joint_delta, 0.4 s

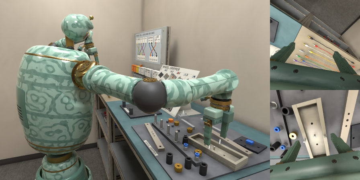R joints 138 94 -123 85 -129 113 -126, 384 -626 68, 1 0 -100, 99 -16 0, 87. L joints 156 69 -107 127 158 -123 101, 378 298 273, 21 0 -98, -1 100 0, 110. Torso joints 250. Base. Camera -214 -864 388, 63 74 -24, 76 -65 0

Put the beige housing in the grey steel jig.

R493499491496514479510500 B500500500
